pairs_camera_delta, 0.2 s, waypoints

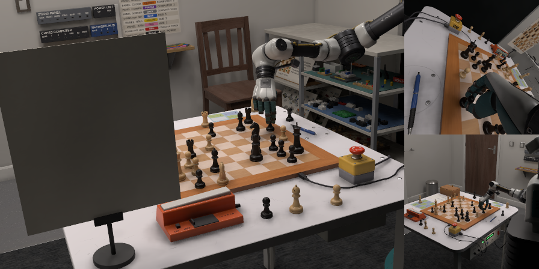R 231 -52 1695, 7 94 33, -14 34 -93, 9, tips 15 33 124, 24 56 126, 7 59 125, -10 40 63, -21 40 56. Base. Camera 591, -7 -94 -33

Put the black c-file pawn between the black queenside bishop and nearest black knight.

position x=-1 y=-15 z=-5 rotation rx=+0.4 ry=+0.0 rz=-0.3 grip=-9 thumb thumb_x=+1 thumb_y=+10 thumb_z=-3 index index_x=-1 index_y=-5 index_z=-1 middle middle_x=-1 middle_y=-5 middle_z=-2 ring ring_x=+0 ring_y=+1 ring_z=-6 little little_x=+0 little_y=+1 little_z=-5 | base forward=+0 left=+0 turn_left=+0.0
